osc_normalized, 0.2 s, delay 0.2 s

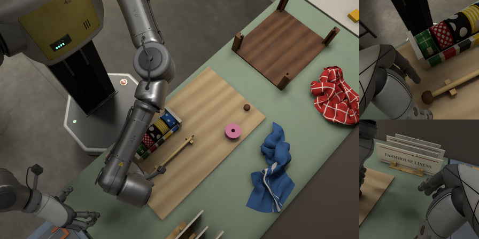R 538 -326 146, 0 42 -91, 100 -1 0, 104, tips 9 -10 133, 25 111 135, 7 112 136, -12 111 132. L 599 -129 75, 26 18 -95, 97 1 26, 33, tips 13 -17 134, 16 -85 136, 7 -47 80, -11 -43 72. Base. Camera 798 -164 1093, -25 24 -94, 69 72 0

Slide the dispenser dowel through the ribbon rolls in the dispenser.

[0.000, 0.000, 0.000, 0.000, 0.000, 0.000, -1.00, 0.000, 0.000, 0.000, 0.000, 0.000, 0.000, 0.000, 0.000, 0.000, 0.000, 0.000, 0.000, -0.001, -0.003, -0.119, -0.006, 0.001, -0.007, 0.67, 0.008, -0.041, 0.000, 0.000, 0.044, 0.000, 0.000, 0.000, 0.000, 0.000, 0.000, 0.000, 0.000, 0.000, 0.000]
